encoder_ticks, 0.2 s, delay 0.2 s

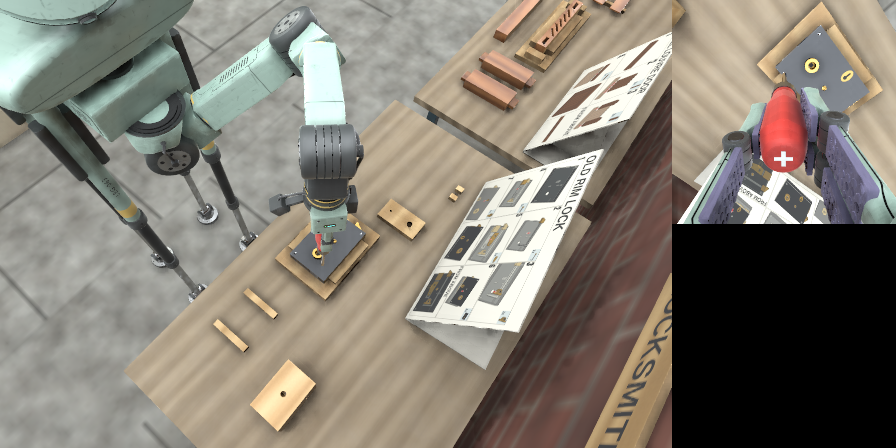R joints -62 120 65 97 55 106 85, 648 18 237, 0 -2 -100, -73 68 -1, 26. Torso joints 597. Base. Camera 847 -228 930, -26 36 -90, 78 63 3
1345,3412,2790,3157,2674,3257,3014,26,597,0,0,2048

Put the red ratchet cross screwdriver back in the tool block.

1449,3421,2817,3109,2686,3259,2443,0,598,0,0,2048
